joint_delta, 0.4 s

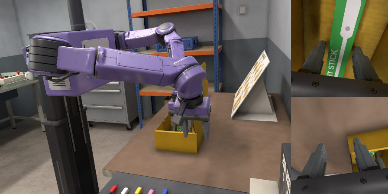R joints 98 46 69 79 -39 -77 -44, 585 -214 128, 0 37 -93, -100 0 0, 52. L joints 98 9 57 86 -59 -70 1, 482 0 35, 0 0 -100, 100 2 0, 52. Torso joints 726. Base. Camera 729 -882 443, -39 88 -27, 92 38 -9

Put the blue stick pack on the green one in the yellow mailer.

R500500500501500500501500 L552530501546534484531500 B500500500
